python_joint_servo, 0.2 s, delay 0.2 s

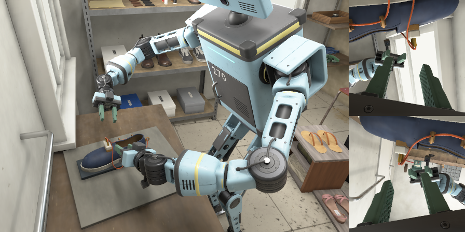R joints 80 50 -75 84 -28 42 64, 564 -153 153, 22 94 -27, -92 11 -37, 40. L joints 83 39 -80 85 -32 31 70, 565 47 152, 20 -94 -26, 93 10 35, 40. Torso joints 434. Base. Camera 748 771 784, -39 -73 -56, -89 45 2
right.servo_j([1.391, 0.872, -1.316, 1.463, -0.493, 0.727, 1.122])
right.gripper.move(0.040)
left.servo_j([1.445, 0.681, -1.401, 1.478, -0.561, 0.543, 1.224])
left.gripper.move(0.040)
torso.move(0.434)
base.move(0.000, 0.000, 0.000)

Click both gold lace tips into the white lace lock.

right.servo_j([1.574, 0.992, -1.463, 1.660, -0.812, 0.622, 1.181])
left.servo_j([1.747, 0.777, -1.704, 1.685, -0.877, 0.396, 1.381])
